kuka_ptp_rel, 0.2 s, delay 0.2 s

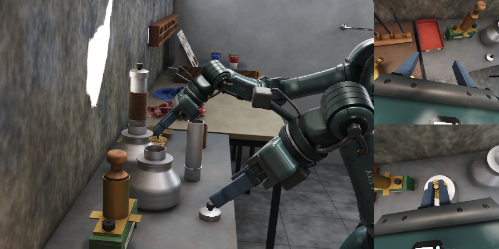R joints 67 13 -59 79 -149 78 46, 655 -34 1029, 67 10 -73, 13 -99 -1, 11. L joints 34 39 32 95 55 -111 147, 484 495 1107, 66 -27 -70, -38 -92 0, 78. Torso joints 428. Base. Camera 527 1148 1393, 4 -96 -28, -100 -6 6

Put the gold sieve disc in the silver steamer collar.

R: PTP_REL {A1 0.04, A2 -0.07, A3 -0.01, A4 -0.17, A5 0.01, A6 -0.08, A7 -0.05}
R: GRIP(0.0)
